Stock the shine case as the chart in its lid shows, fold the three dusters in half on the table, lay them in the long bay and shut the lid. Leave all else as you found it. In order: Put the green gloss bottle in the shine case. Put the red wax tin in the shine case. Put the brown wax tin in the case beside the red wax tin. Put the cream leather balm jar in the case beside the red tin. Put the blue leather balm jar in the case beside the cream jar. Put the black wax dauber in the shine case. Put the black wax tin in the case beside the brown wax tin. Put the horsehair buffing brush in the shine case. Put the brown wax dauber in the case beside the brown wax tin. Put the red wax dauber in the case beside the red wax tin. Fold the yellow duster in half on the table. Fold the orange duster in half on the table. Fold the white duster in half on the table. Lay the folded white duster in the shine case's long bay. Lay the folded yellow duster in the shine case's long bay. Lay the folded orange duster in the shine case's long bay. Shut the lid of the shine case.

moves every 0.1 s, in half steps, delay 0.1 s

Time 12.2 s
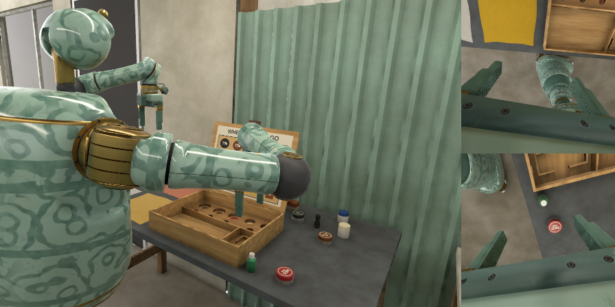C514 R515601468500600500559500581105e527551396 L421554550499600500572500431110e352519541

R506550501500500500487
R507560502
R507568502500500500487
R508572501
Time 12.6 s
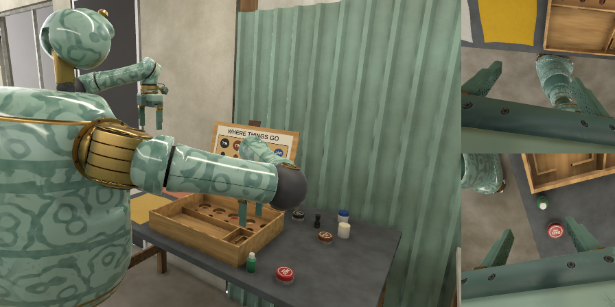C514 R516612469500600500559500581083e526557397 L421554550499600500572500431110e352519541

R508572501500500500491
R507564502
R507552502502500499495
R504540502
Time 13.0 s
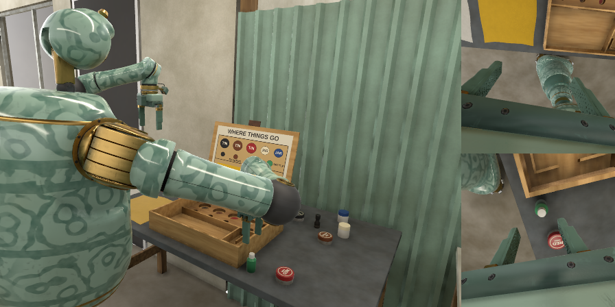C514 R518627469499600499559501581061e523565397 L421554550499600500572500431110e352519541

R503530500
R502516499
hold
R500500500
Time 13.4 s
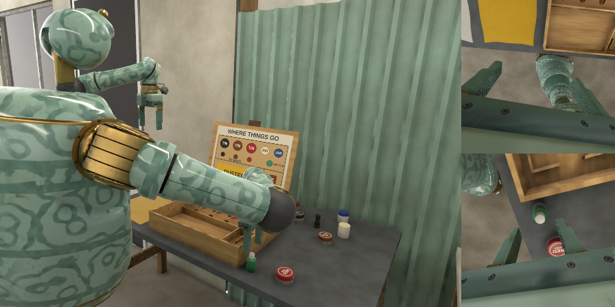C514 R519634470500600500559500581056e522569397 L421554550499600500572500431110e352519541

hold
hold
R500508500
R500520500
R498532501
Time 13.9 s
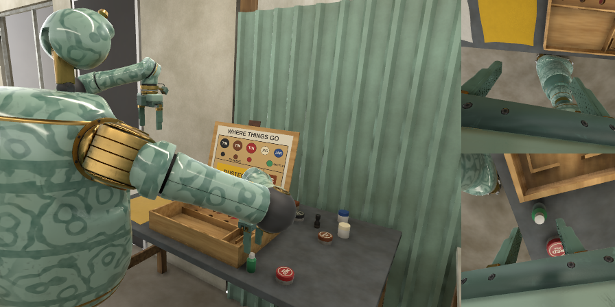C514 R519635470500600500559500581056e522569398 L421554550499600500572500431110e352519541

R498540501
R498542501
R498542501
R498534501
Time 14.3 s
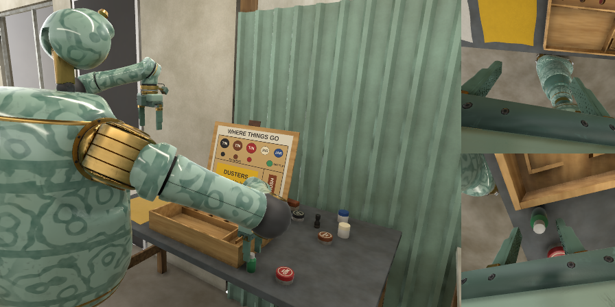C514 R519643470500600500559500581056e520573399 L421554550499600500572500431110e352519541

R497526500
hold
R500502500
hold
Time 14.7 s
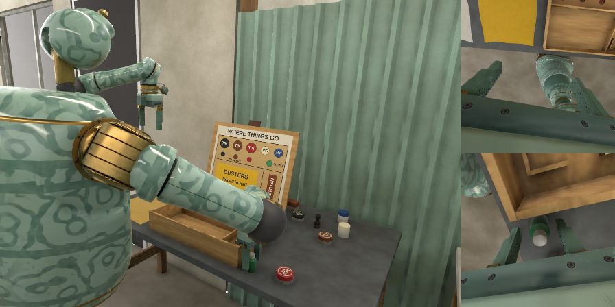C514 R518649470500600500559500581056e518576400 L421554550499600500572500431110e352519541

hold
hold
R499500498
hold
hold
R499498498
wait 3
R500500500499500498494
hold
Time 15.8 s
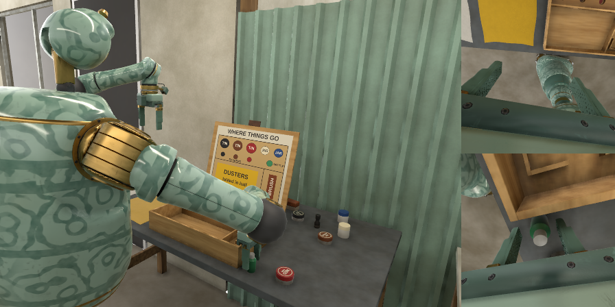C514 R518649470500600500559500581056e518576400 L421554550499600500572500431110e352519541

R499498498500500500494
R499498498500500500494
R500500500500500500494
R500500500500500500494
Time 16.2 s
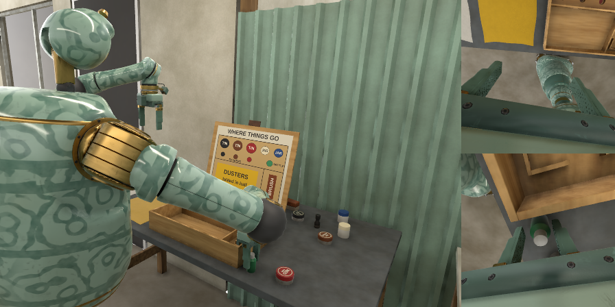C514 R518649470500600500559500581040e518576400 L421554550499600500572500431110e352519541

R500498500500500500494
R499498498500500500494
R499500498500500500494
R499500498500500500494
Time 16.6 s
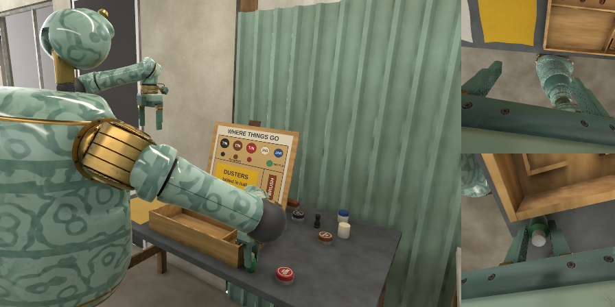C514 R518649470500600500559500581030e518576400 L421554550499600500572500431110e352519541

R499500498500500500494
hold
R500500500500500500494
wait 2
R500486500
R500472500
